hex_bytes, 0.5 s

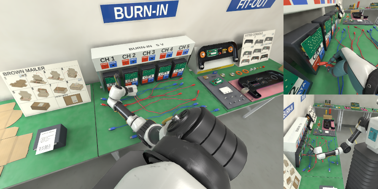R -76 644 603, -17 78 61, 96 0 27, 0, tips 14 37 124, 17 59 127, 7 45 63, -10 43 56, -22 42 51. Base. Head -49 49. Camera 688, 1 76 65, 100 -1 0

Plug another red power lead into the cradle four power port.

8B77DE87F7637F68ACFFF8008008008008008008008008008008008008008008007FF7FF7FD800800
